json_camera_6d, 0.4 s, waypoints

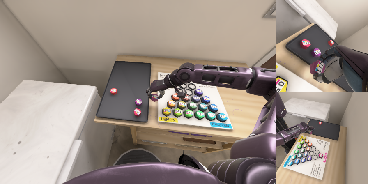R 89 24 547, 0 57 82, -99 -14 9, 31, tips 13 17 105, 20 60 105, 6 60 105, -8 34 48, -18 34 44. Base. Camera 1387, 0 -57 -82
{"arm": {"position": [0.089, 0.024, 0.547], "rotation": [-0.165, 0.809, -0.565, -0.986, -0.135, 0.094], "gripper": 0.031, "thumb": [0.013, 0.017, 0.105], "index": [0.020, 0.060, 0.105], "middle": [0.006, 0.060, 0.105], "ring": [-0.008, 0.034, 0.048], "little": [-0.018, 0.034, 0.044]}, "base": [0.000, 0.000, 0.000]}

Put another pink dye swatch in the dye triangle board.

{"arm": {"position": [0.192, -0.002, 0.566], "rotation": [-0.138, 0.812, -0.568, -0.990, -0.112, 0.081], "gripper": 0.016, "thumb": [0.013, 0.031, 0.102], "index": [0.019, 0.054, 0.104], "middle": [0.005, 0.054, 0.104], "ring": [-0.009, 0.035, 0.047], "little": [-0.018, 0.035, 0.043]}, "base": [0.000, 0.000, 0.000]}
